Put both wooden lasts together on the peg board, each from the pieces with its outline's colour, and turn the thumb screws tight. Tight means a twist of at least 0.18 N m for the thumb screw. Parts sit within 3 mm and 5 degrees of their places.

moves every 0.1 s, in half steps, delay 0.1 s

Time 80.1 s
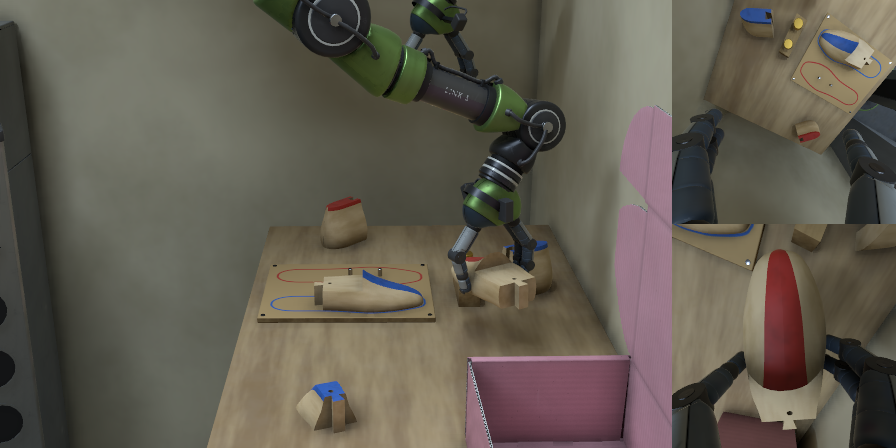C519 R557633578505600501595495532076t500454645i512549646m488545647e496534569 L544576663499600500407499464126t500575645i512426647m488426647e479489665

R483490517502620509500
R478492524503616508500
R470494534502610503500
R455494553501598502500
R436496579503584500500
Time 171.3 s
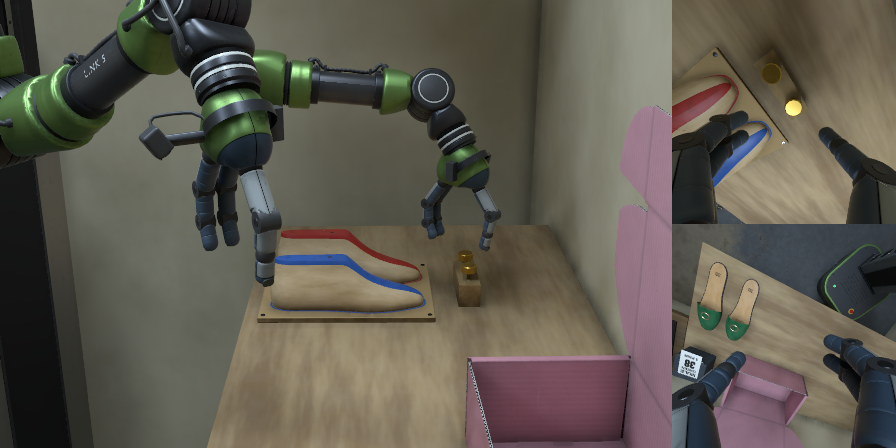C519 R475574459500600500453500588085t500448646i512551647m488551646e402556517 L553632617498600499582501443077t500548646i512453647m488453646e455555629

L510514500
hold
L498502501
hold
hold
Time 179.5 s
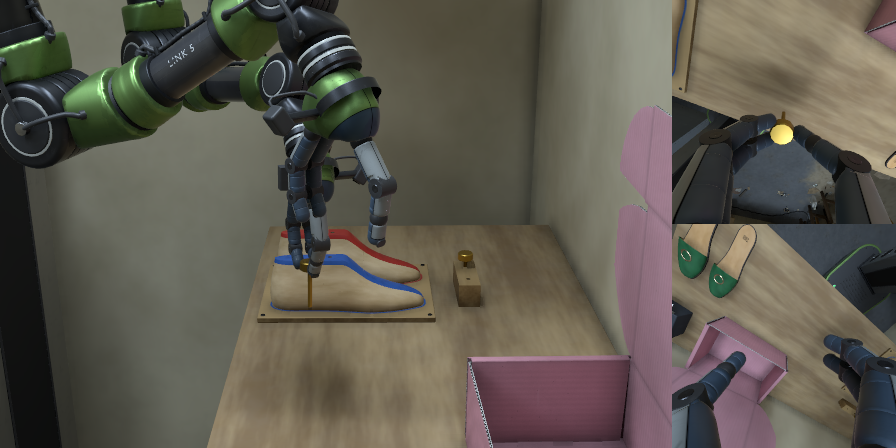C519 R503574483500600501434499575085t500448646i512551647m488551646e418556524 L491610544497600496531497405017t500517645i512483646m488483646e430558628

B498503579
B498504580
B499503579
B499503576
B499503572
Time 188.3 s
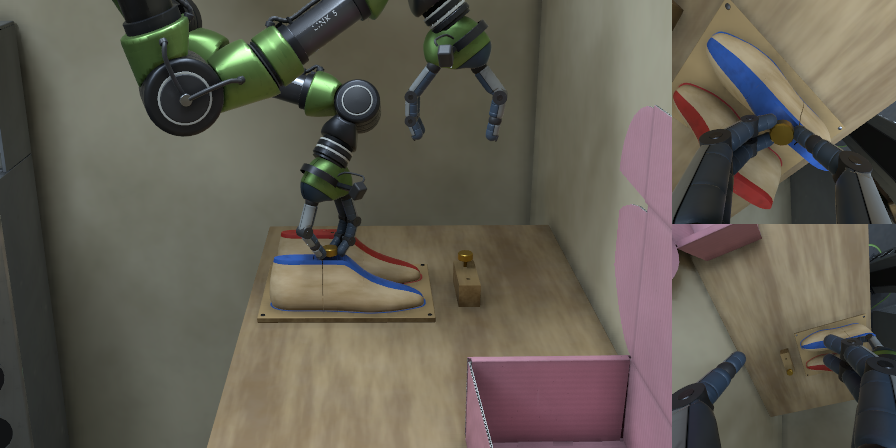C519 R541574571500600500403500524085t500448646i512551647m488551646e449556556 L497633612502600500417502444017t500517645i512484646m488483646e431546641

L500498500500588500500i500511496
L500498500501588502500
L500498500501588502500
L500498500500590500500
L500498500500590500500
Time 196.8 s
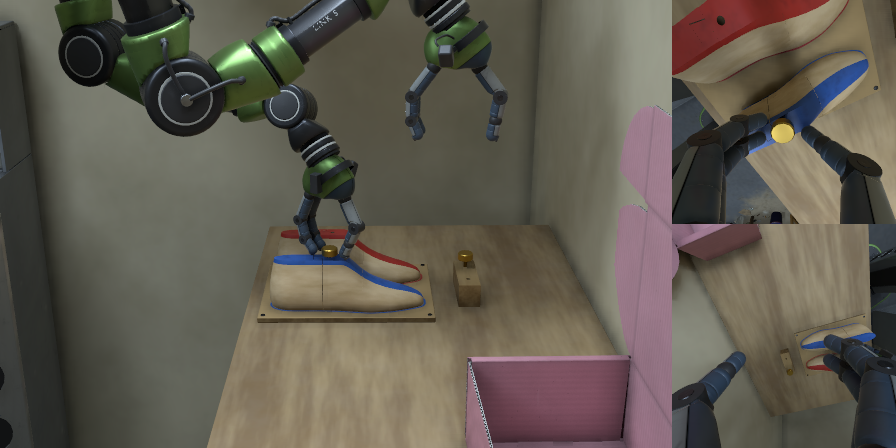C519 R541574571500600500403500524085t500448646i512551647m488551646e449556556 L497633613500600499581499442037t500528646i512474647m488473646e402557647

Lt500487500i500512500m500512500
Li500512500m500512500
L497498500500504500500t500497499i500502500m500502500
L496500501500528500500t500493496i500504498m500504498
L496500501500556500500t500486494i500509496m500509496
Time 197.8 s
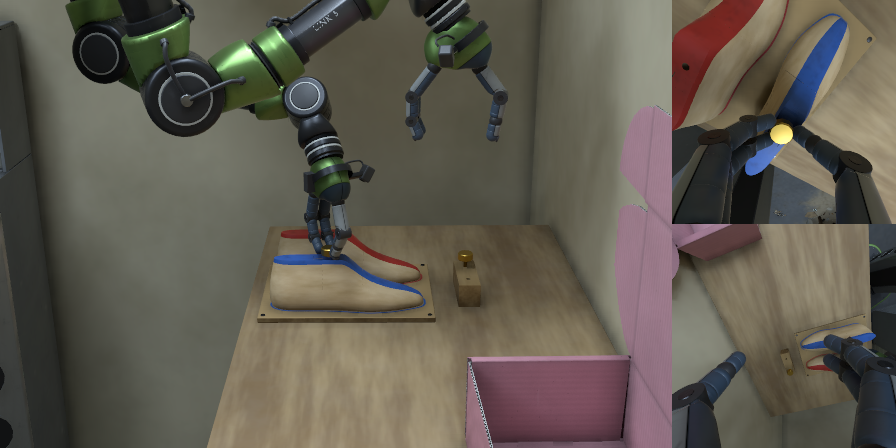C519 R541574570500600500403500524085t500448646i512551647m488551646e449556556 L497633613499600500539500408017t500517644i512483646m488482646e407556647

L498498501497590500500
L500498500500590500500
L500498500500590500500
L500498500500592500500
L500498503498592501500
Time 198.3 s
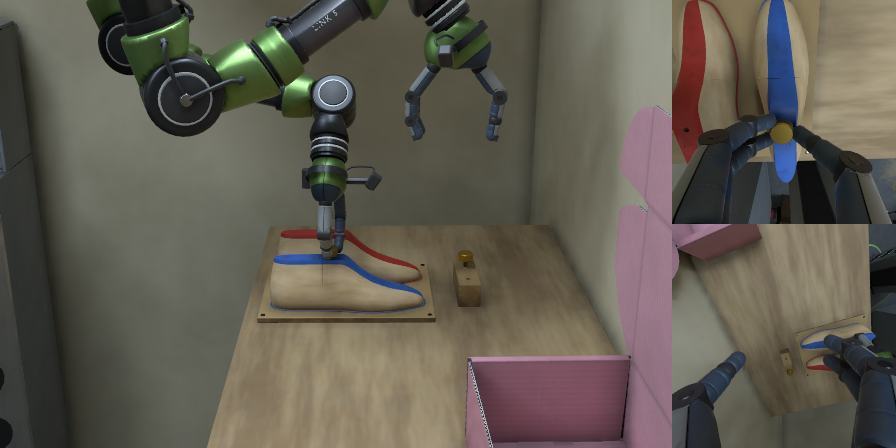C519 R541574571500600500403500524085t500448646i512551647m488551646e449556556 L497633613500600500477500403017t500517644i512483646m488482646e418552646

L500498503500590503500
L500498503501590502500
L501498502500590500500
L501498502500590500500
L500498500500590500500
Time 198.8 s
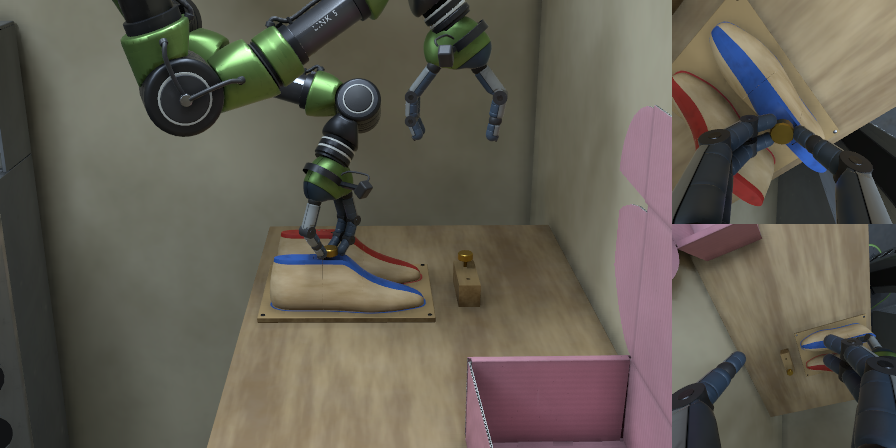C519 R541574570500600500403500524085t500448646i512551647m488551646e449556556 L497633613499600500423499436017t500517644i512484646m488483646e431546642

L501498502500590500500
L501498502501592502500
L501498502501592502500
L502498499502592499500
L502498499502590499500
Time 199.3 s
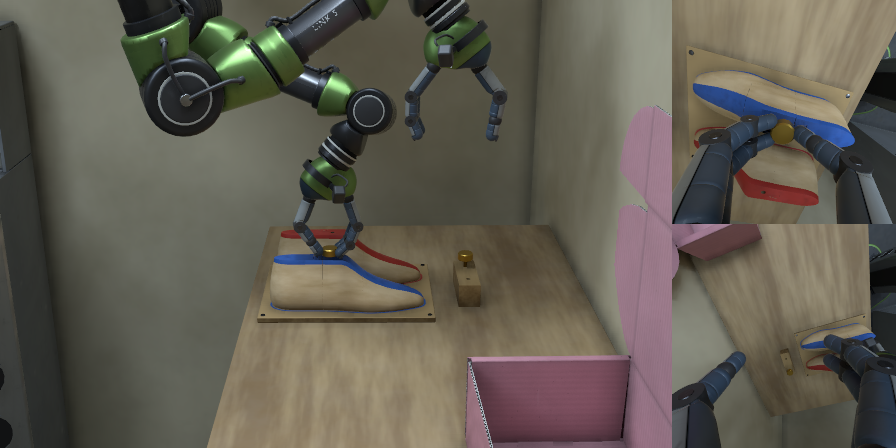C519 R541574571500600500403500524085t500448646i512551647m488551646e449556556 L497633613499600500400499494017t500518644i512484645m488483645e440539636

L502498499502590499500
L502496499502590499500
L502498499502592499500
L502498499502592499500
L502498499502592499500
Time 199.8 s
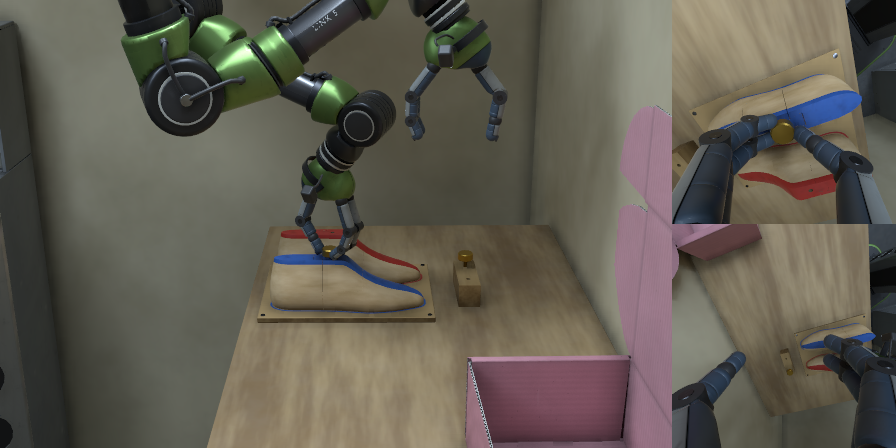C519 R541574571500600500403500524085t500448646i512551647m488551646e449556556 L497633613499600501416499555017t500518644i512484645m488483645e440538631

L502498499502590499500
L502498499502590499500
L502498499500590497500
L502498499499592498500
L502498499499592498500
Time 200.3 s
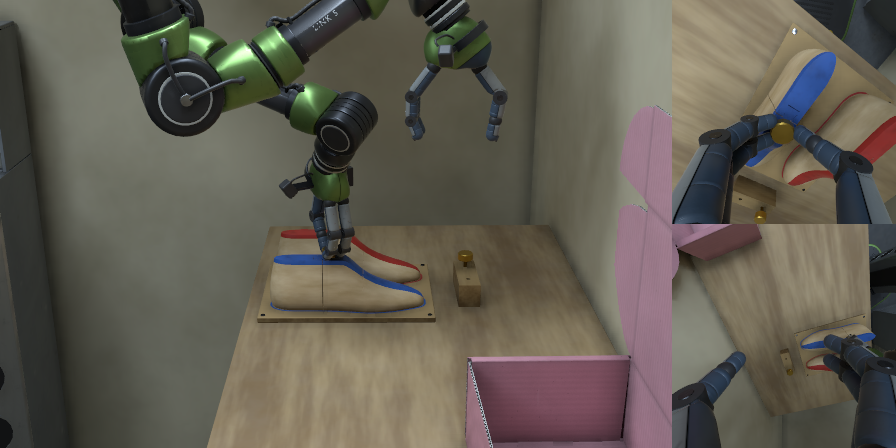C519 R541574571500600500403500524085t500448646i512551647m488551646e449556556 L497633612500600501465499594017t500518644i512484645m488483645e432543630

L502498499500592497500
L499498498500592497500
L499498498500592497500
L499498498500590497500
L499498498500590497500
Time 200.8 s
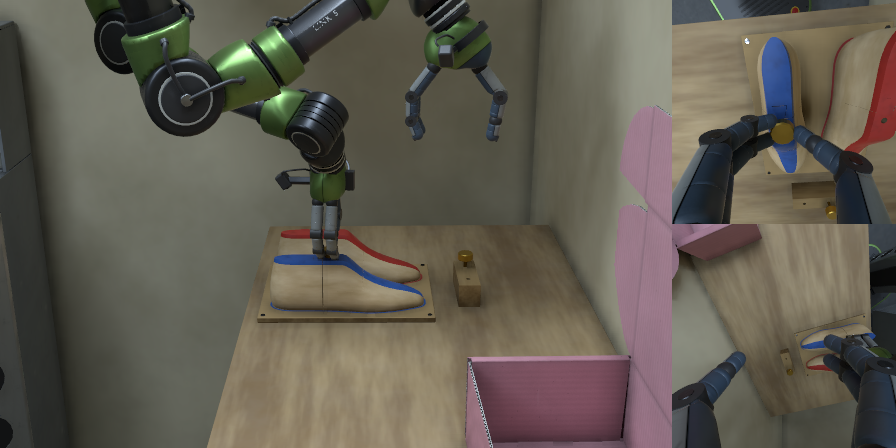C519 R541574571500600500403499524085t500448646i512551647m488551646e449556556 L497633613500600500528500596017t500518644i512484645m488483645e420550634

L499498498500590497500
L499498498500592497500
L499498498500592497500
L499498498499592498500
L497500500499590498500
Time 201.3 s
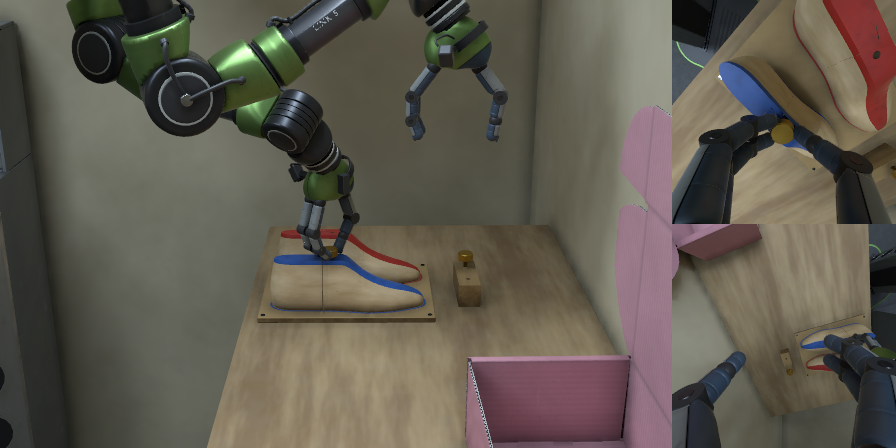C519 R541574571500600500403500524085t500448646i512551647m488551646e449556556 L497633612500600500580500561017t500518644i512484646m488483646e410554639

L497500500499590498500
L497500500498586497500
L498498501498562497500
hold
L498498501500514497500
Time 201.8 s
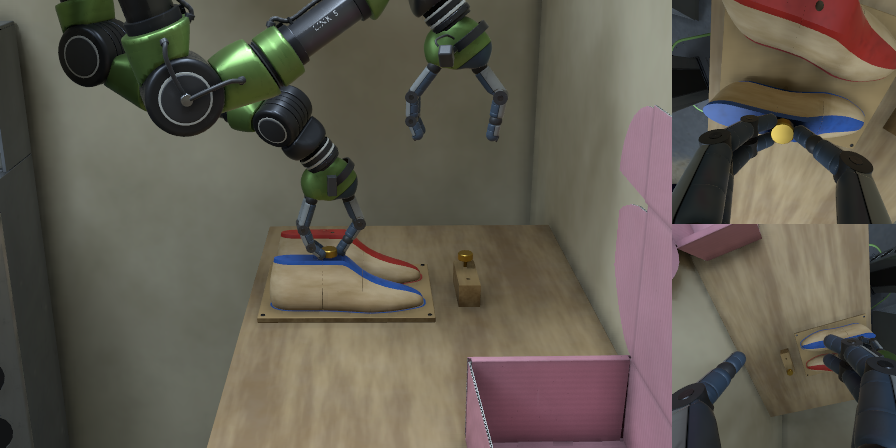C519 R541574571500600500403500524085t500448646i512551647m488551646e449556556 L497633613500600500600500508017t500518644i512484646m488483646e402557645

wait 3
Lt500492497i500505498m500506498
Lt500501500i500501500m500501500
Lt500502500i500499500m500499500
Lt500503500i500498500m500498500
Lt500503500i500496500m500496500
Lt500506500i500493500m500493500
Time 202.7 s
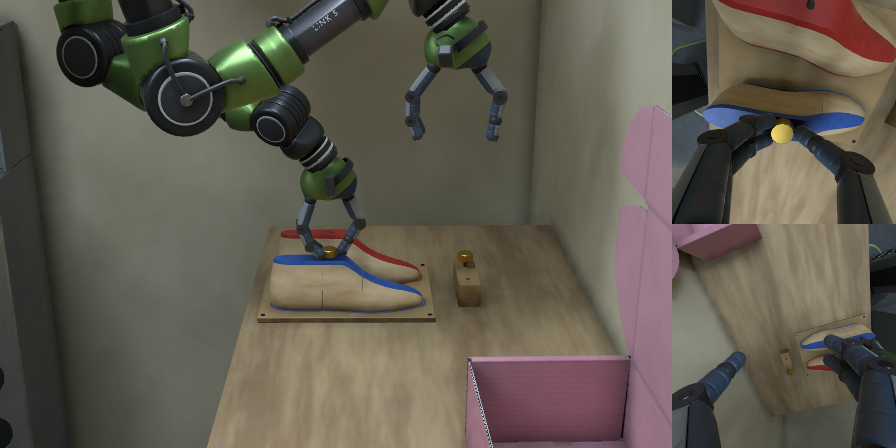C519 R541574571500600500403500524085t500448646i512551647m488551646e449556556 L497633613501600500600499506022t500521645i512482646m488481646e402557645

Li500493500m500493500
Lt500505501
Li500497501
Lm500499501
L497496500
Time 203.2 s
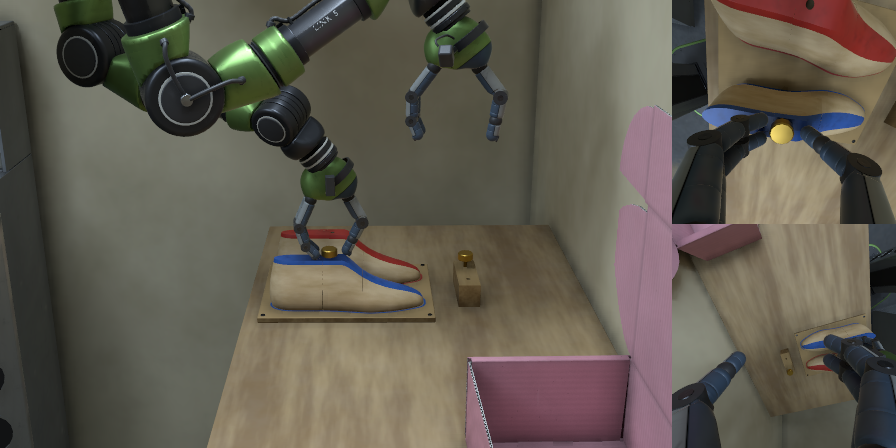C519 R541574571500600500403500524085t500448646i512551647m488551646e449556556 L497633613501600500600499506036t500527645i512474646m488474646e402557645

L497492500
L497488500498478501500
L496486501498438501500
L497486500500398500500
L497490500502374499500
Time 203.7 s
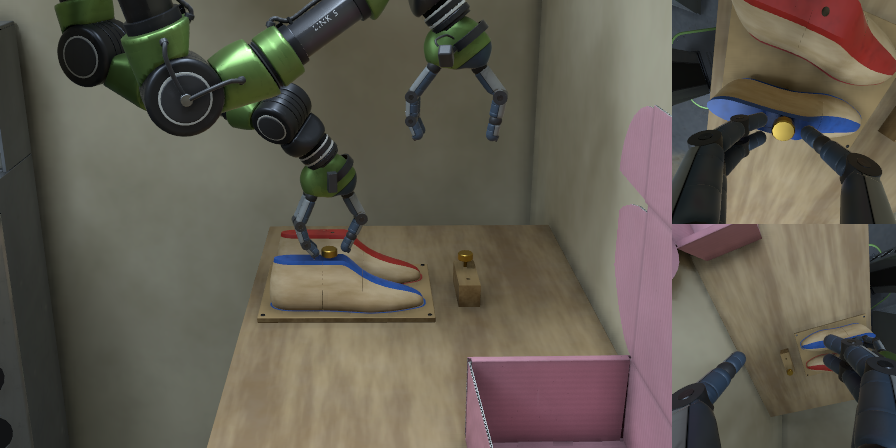C519 R541574571500600500403500524085t500448646i512551647m488551646e449556556 L496632613500600499597500524037t500527646i512474647m488473647e402557644

L502494499502364499500
L503496500502360499500
L501498502502358499500
L501496502503358500500
L498496501503358500500
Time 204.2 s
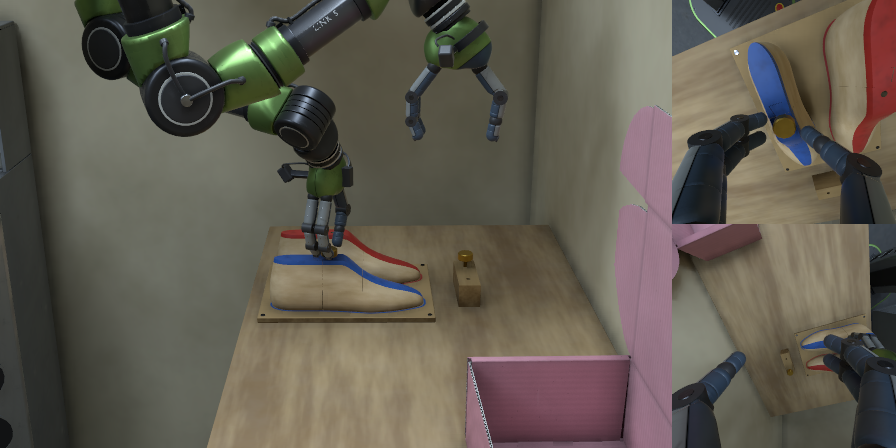C519 R541574570500600500403500524085t500448646i512551647m488551646e449556556 L497631612501600499536501593037t500527646i512474647m488473647e415552636

L498496501502358503500
L497496502502358503500
L497496502501358504500
L497496502500358503500
L497496502500358503500
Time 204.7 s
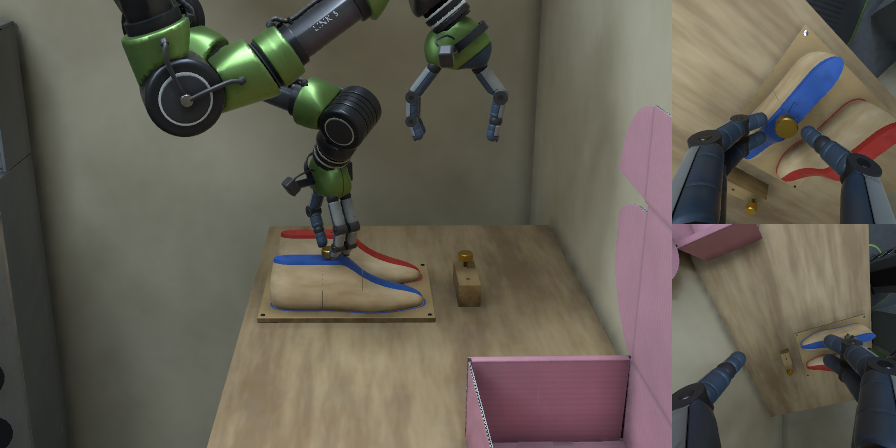C519 R541574570500600500403500524085t500448646i512551647m488551646e449556556 L497631612501600501441500580037t500527646i512474647m488473647e432543630

L495496504500358503500
L495496504500358503500
L497496502498358501500
L497496502498358501500
L497496502498358501500
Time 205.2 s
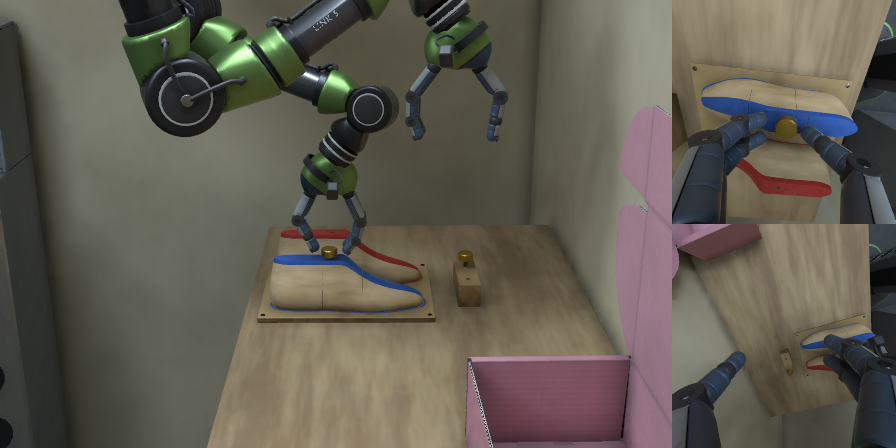C519 R541574571500600500403500524085t500448646i512551647m488551646e449556556 L498631612500600502400500493037t500527646i512474647m488473647e439540635

L495498504497358500500
L496498501497358500500
L496498501497358500500
L496498501497358500500
L496498501497358500500
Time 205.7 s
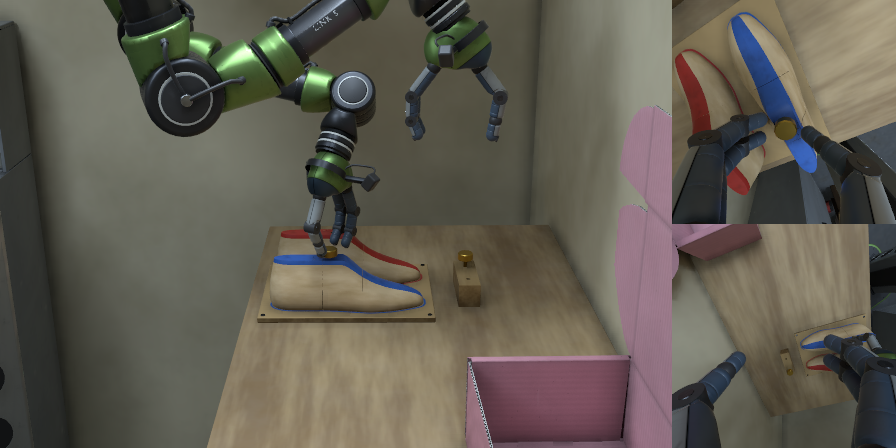C519 R541574571500600500403499524085t500448646i512551647m488551646e449556556 L497631613499600501452500412037t500527646i512474647m488473647e427548643

L496498501498358497500
L497498500498358497500
L497500500499362496500
L497502500499366496500
L499504498499382496500
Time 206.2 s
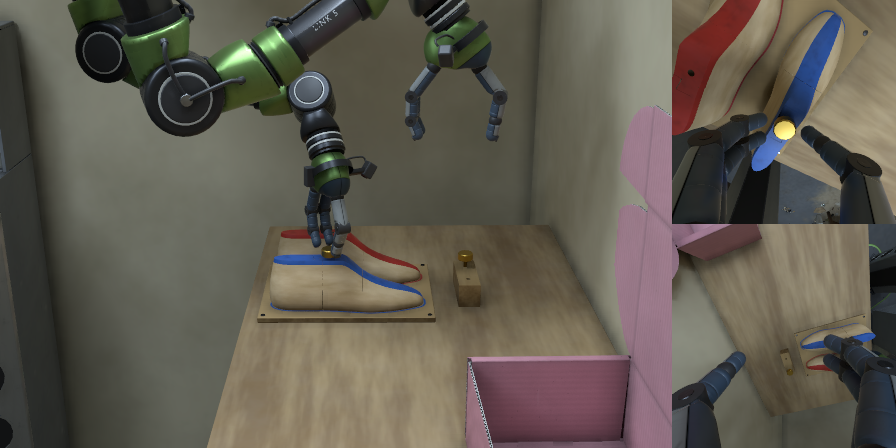C519 R541574571500600500403500524085t500448646i512551647m488551646e449556556 L496631613498600500547501412037t500527646i512474647m488473647e408556647

L502508499499418496500
L502510499
hold
hold
hold
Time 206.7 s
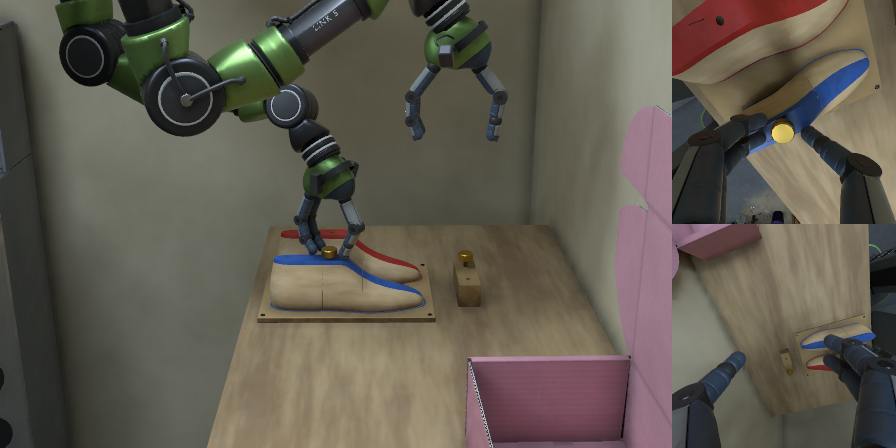C519 R541574571500600500403500524085t500448646i512551647m488551646e449556556 L497633613500600499581500441037t500527646i512474647m488473647e402557647

hold
Lt500499500i500501500m500502500
Lt500490500i500510500m500510500
L497500500t500488500i500513500m500513500
Lt500498499i500502499m500502499
L497500500500504500500t500494497i500505498m500505498
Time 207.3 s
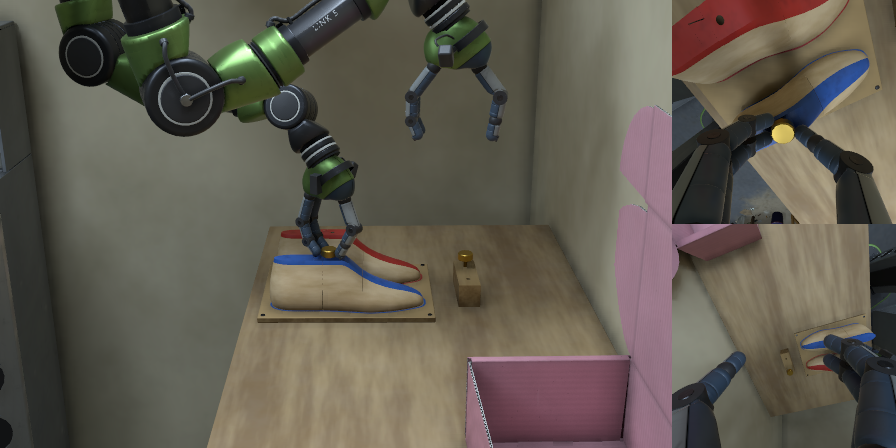C519 R541574571500600500403500524085t500448646i512551647m488551646e449556556 L497633613500600499581499441020t500520646i512482647m488482647e402557647

L497498500500528500500t500488495i500508497m500509496
L497498500500554500500t500483494i500513496m500513496
L498498501500576500500i500511496m500512496
L498498501499586498500i500511496
L498496501497590500500t500485494
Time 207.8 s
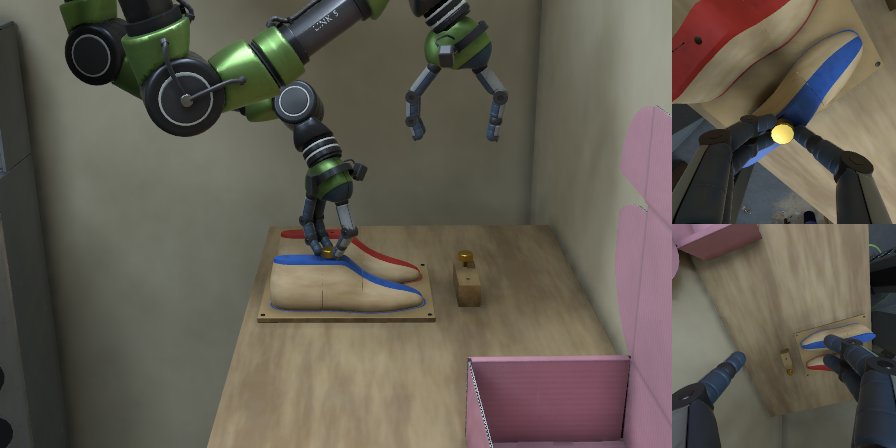C519 R541574570500600500403500524085t500448646i512551647m488551646e449556556 L497633612499600500560500420018t500518644i512484646m488483646e404557647

L497498500497590500500
L498498501498590501500
L498496501500590500500t500487495i500509497m500510497
L498496501500590500500t500488496i500508497m500509497
L498496501498590501500t500487495i500509497m500510497
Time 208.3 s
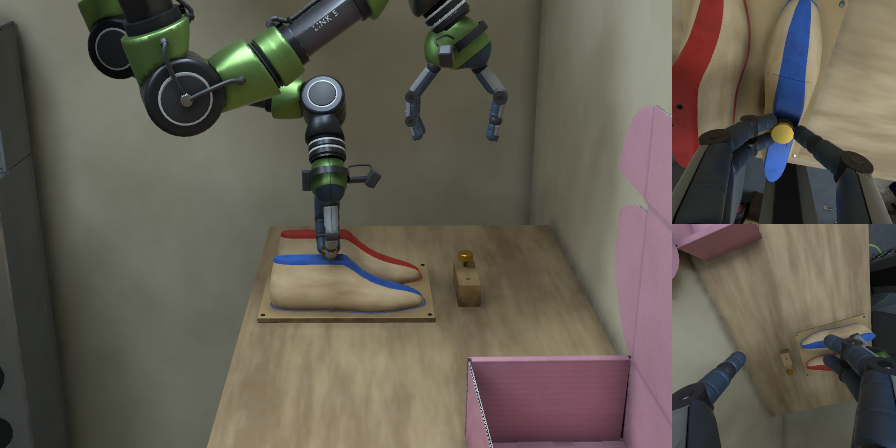C519 R541574571500600500403500524085t500448646i512551647m488551646e449556556 L497633613499600500501500400018t500518644i512484646m488483646e414554646

L498498501498590501500t500485494i500511496m500512496
L498498501498590501500
L498496501500590500500
L498496501500590500500
L500496500500590500500
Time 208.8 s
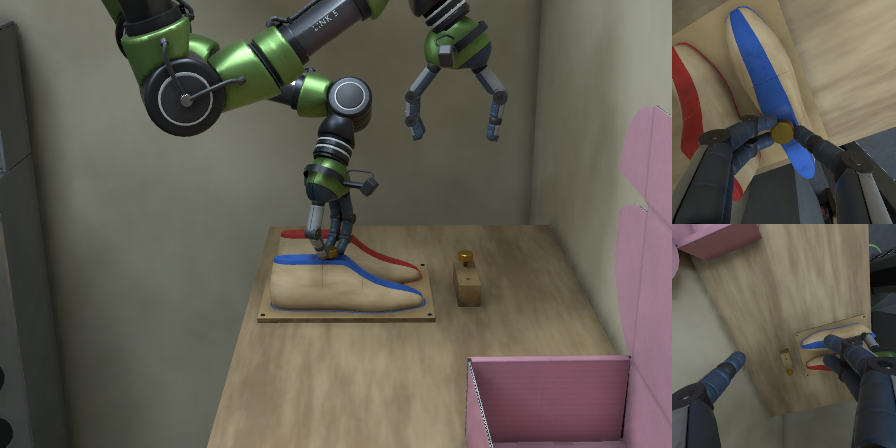C519 R541574571500600500403500524085t500448646i512551647m488551646e449556556 L497633613499600500441499419017t500518644i512484646m488483646e426549644

L500496500501590502500
L500496500501590502500
L500496500500590500500
L500496500500590500500
L500496500500590500500
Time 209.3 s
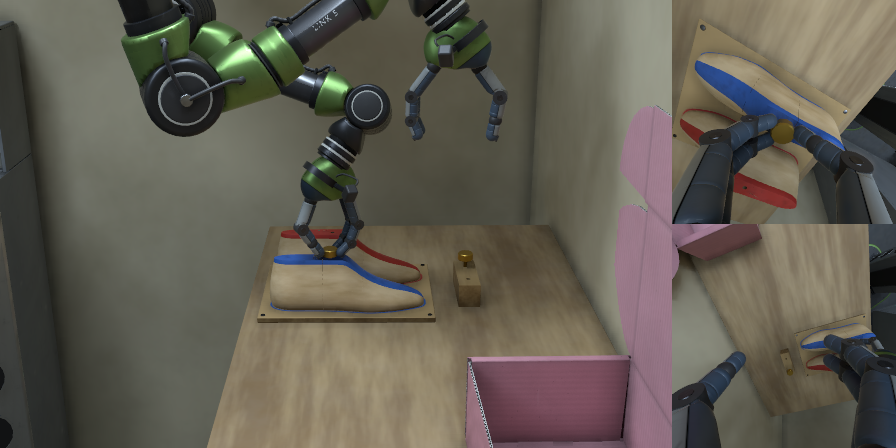C519 R541574571500600500403500524085t500448646i512551647m488551646e449556556 L497633613499600500405499470017t500518644i512484646m488483646e437542639

L500496500502590499500
L500496500502590499500
L500496500502590499500
L500496500502590499500
L500496500502590499500
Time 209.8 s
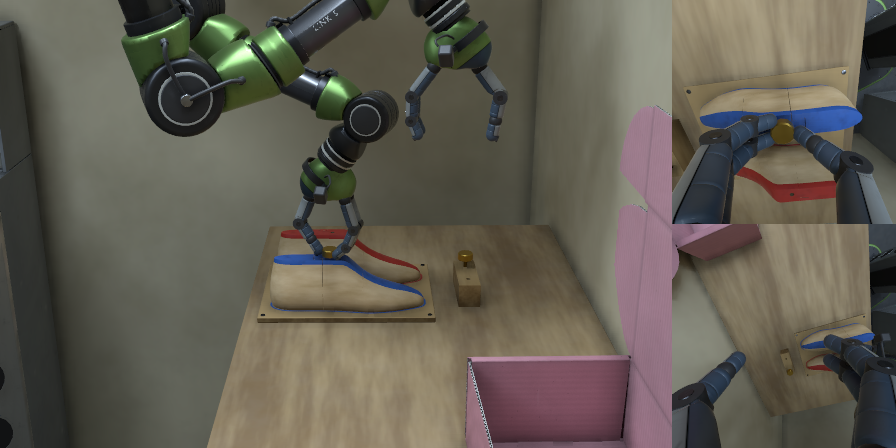C519 R541574571500600500403500524085t500448646i512551647m488551646e449556556 L497633612499600500407499538017t500518644i512484646m488483646e441538632

L500498500502592499500
L500498500502592499500
L500498500502592499500
L500498500500590497500
L500498500500590497500
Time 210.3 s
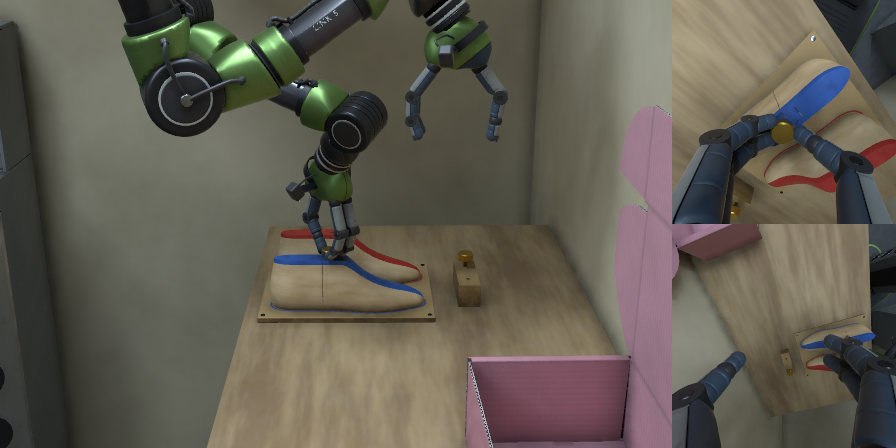C519 R541574571500600500403500524085t500448646i512551647m488551646e449556556 L497633612499600500443499582017t500518644i512484646m488483646e436540630

L500498500500590497500
L500498500500592497500
L500496500500592497500
L499496498500592497500
L499498498500590497500
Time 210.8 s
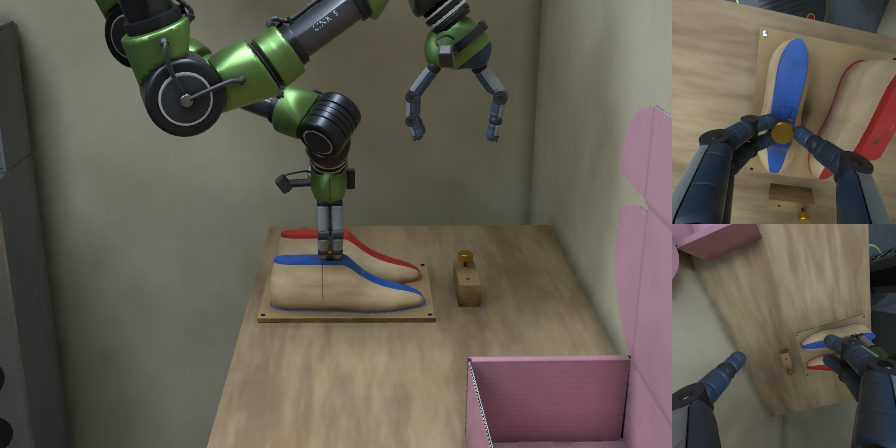C519 R541574571500600500403499524085t500448646i512551647m488551646e449556556 L497633612499600500503500600017t500518644i512484646m488483646e425547632

L499498498500590497500
L499498498500590497500
L497498500500592497500
L497498500500592497500
L497498500498592497500
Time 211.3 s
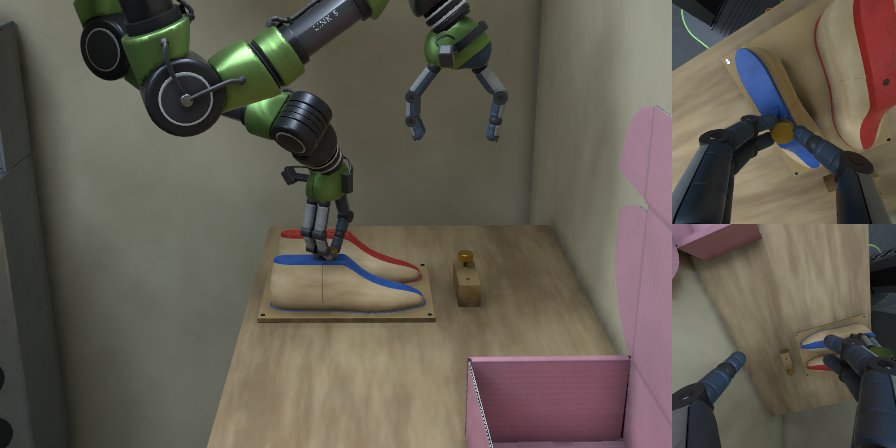C519 R541574571500600500403499524085t500448646i512551647m488551646e449556556 L497633612500600501562500579017t500518644i512484646m488483646e414553637

L497498500498590497500
L498498501498590497500
L498498501499590498500
L498496501499586498500
L500496500498562497500
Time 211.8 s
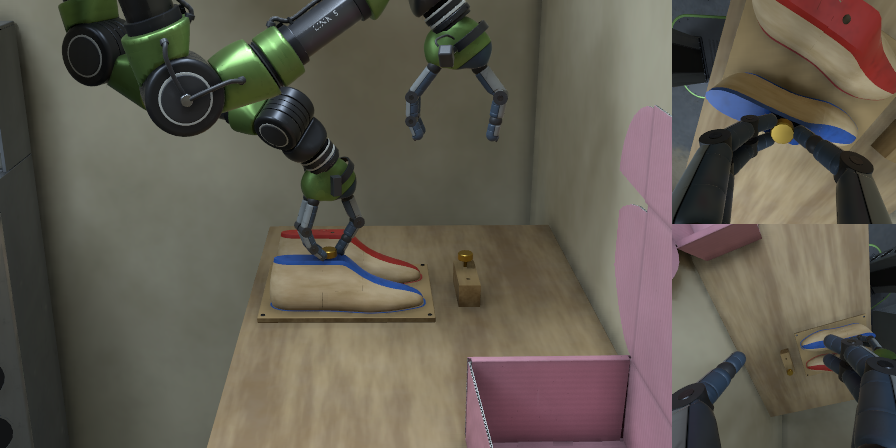C519 R541574571500600500403499524085t500448646i512551647m488551646e449556556 L497633612499600500596501526017t500518644i512484646m488483646e405556643

hold
hold
L497496500t500488496i500508497m500509497
L497496500499502498500t500490497i500506498m500507498
hold
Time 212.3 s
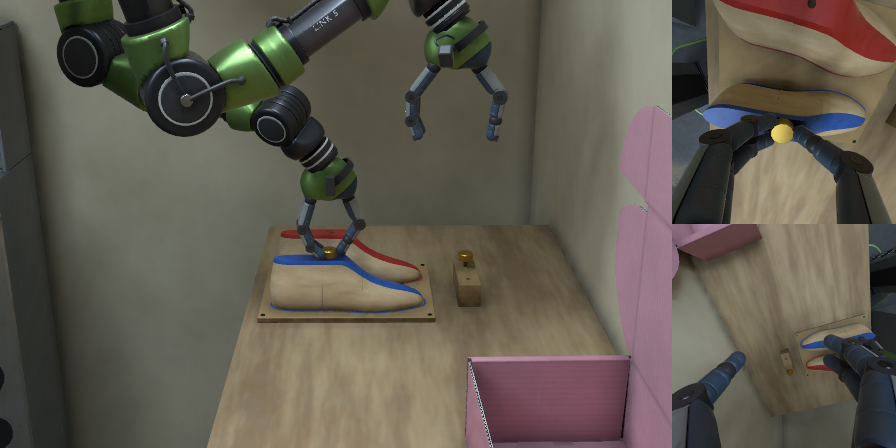C519 R541574571500600500403500524085t500448646i512551647m488551646e449556556 L497633612501600499600499506017t500518644i512484646m488483646e402557645

hold
Lm500508497
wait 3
L494496499
hold
hold
Lt500488495i500508497m500509496
Lt500486494i500509496m500510496
Lt500485494i500511496m500511496
L497496500t500492497i500505498m500506498
Lt500501500i500499500m500500501
Lt500502500i500498500m500498500
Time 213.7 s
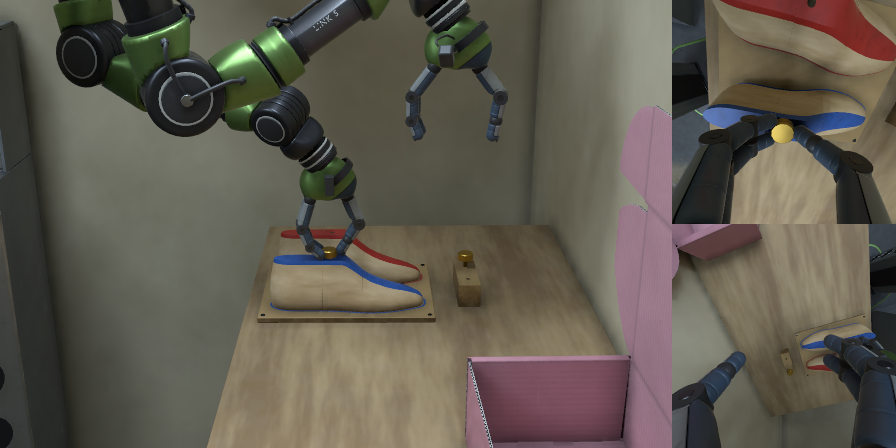C519 R541574571500600500403500524085t500448646i512551647m488551646e449556556 L497633612501600499600499505018t500519645i512484646m488483646e401557645

Lt500503500i500497500m500497500
Lt500503500i500496500m500496499
Lt500506500i500493500m500493500
hold
Li500495501m500495501
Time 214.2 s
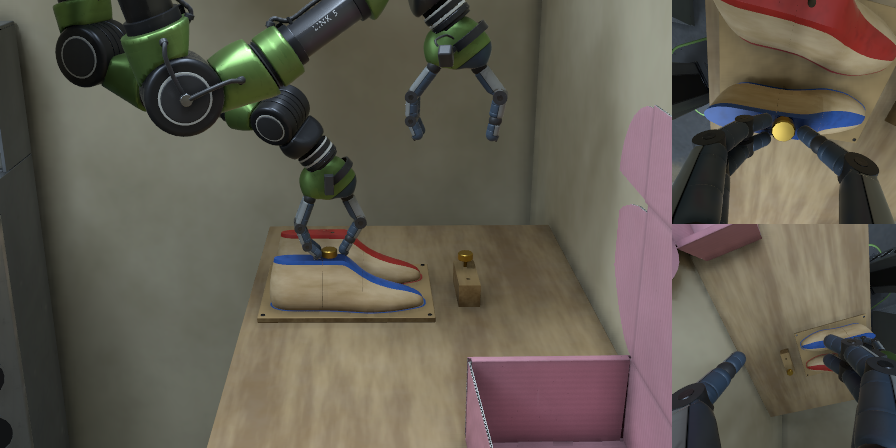C519 R541574571500600500403500524085t500448646i512551647m488551646e449556556 L496633612501600499600499505030t500525645i512477646m488477646e401557645

hold
hold
L497496502m500499500
L496490501
L497486500500478500500
L497486500501436502500
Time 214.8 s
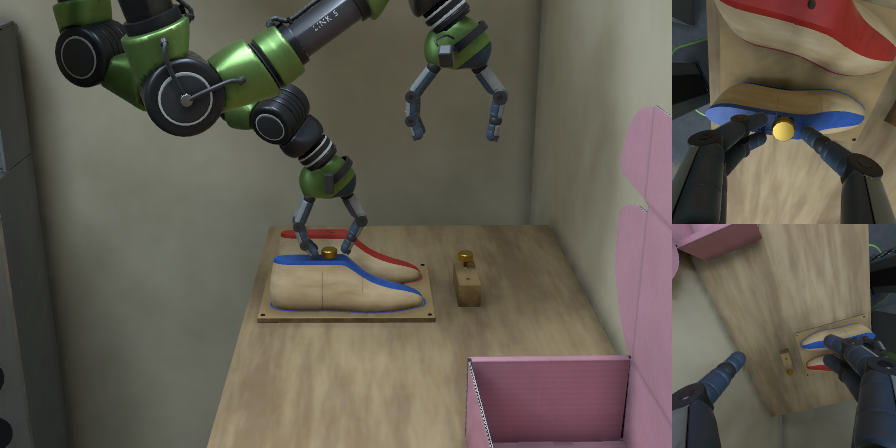C519 R541574571500600500403500524085t500448646i512551647m488551646e449556556 L496632612501600499600499508036t500527645i512474647m488474647e401557645

L499488498500398500500
L500492500502374499500
L502494499502364499500
L500496500502360499500
L501496502503358500500
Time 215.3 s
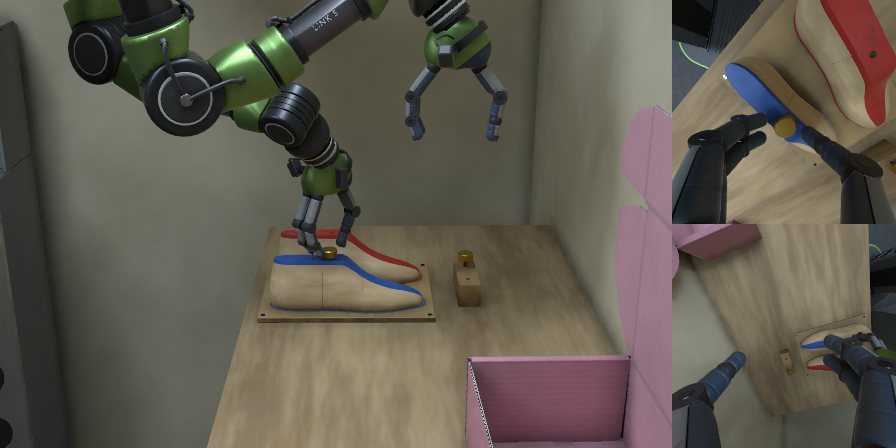C519 R541574571500600500403500524085t500448646i512551647m488551646e449556556 L496631612501600499562500578036t500527645i512474647m488473647e411554638

L500496503503358500500
L498496501503358500500
L497496502501358502500
L497496502501358502500
L497496502500358503500
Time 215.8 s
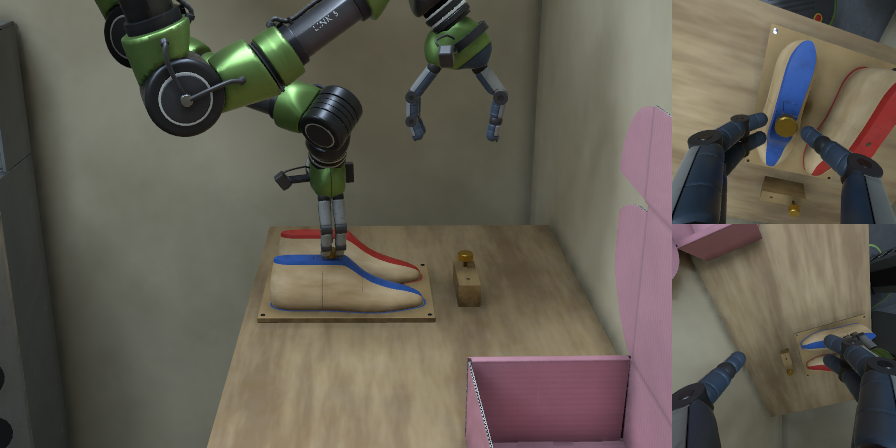C519 R541574570500600500403500524085t500448646i512551647m488551646e449556556 L497631612502600500477500597036t500527645i512474647m488473647e425547632

L497496502500358503500
L495496504500358503500
L495498504500358503500
L497498502498358504500
L497498502497358502500
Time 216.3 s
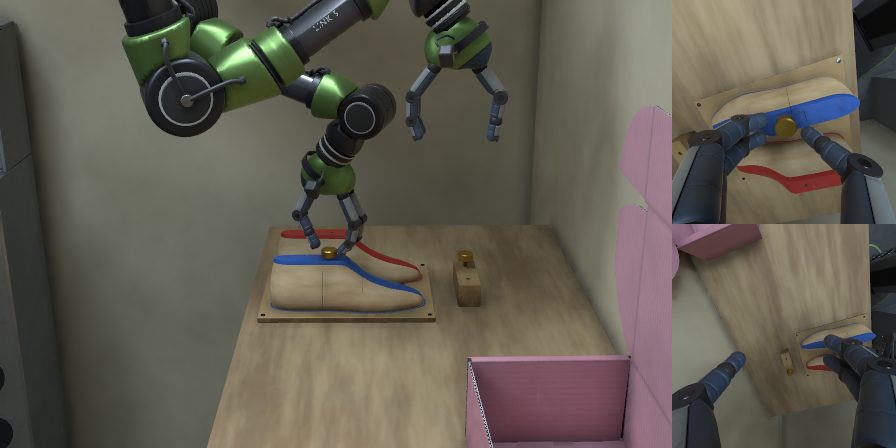C519 R541574571500600500403500524085t500448646i512551647m488551646e449556556 L497631612501600502406500533036t500527645i512474647m488473647e438540632

L497496502498358501500
L495498504498358501500
L495498504497358500500
L496498501497358500500
L496498501497358500500
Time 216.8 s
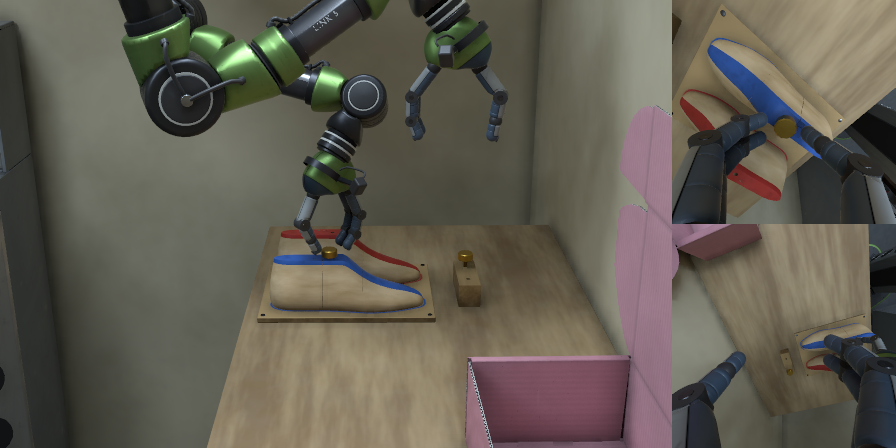C519 R541574571500600500403499524085t500448646i512551647m488551646e449556556 L497631613499600501428500431036t500527645i512474647m488473647e430547642

L496498501497358500500
L496498501497358500500
L497498500498358497500
L497498500498358497500
L497498500499362496500
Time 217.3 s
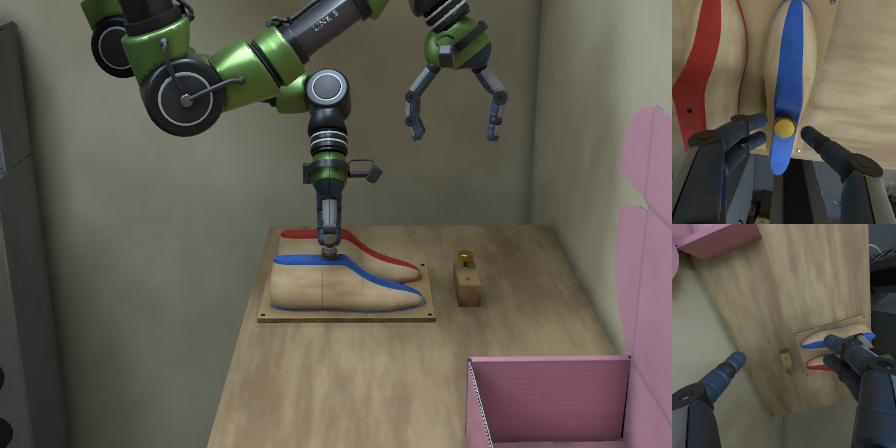C519 R541574571500600500403499524085t500448646i512551647m488551646e449556556 L497631613498600500510500400036t500527645i512474647m488473647e415554646

L498500501499366496500
L499504498499382496500
L500508497499418496500
L500510497499456496500
hold
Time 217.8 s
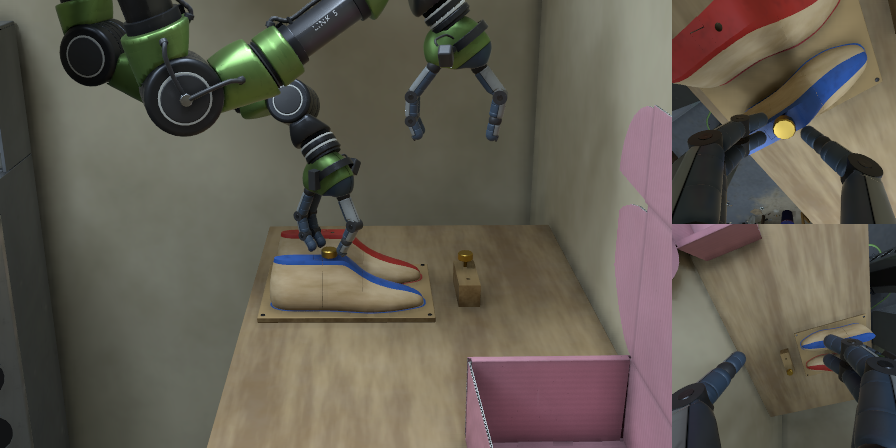C519 R541574571500600500403500524085t500448646i512551647m488551646e449556556 L496632612499600499580500440036t500527645i512474647m488473647e402557647

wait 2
L498500501
hold
Li500501500m500501500
Lt500492501i500510500m500510500
L498500501t500489501i500512500m500513500
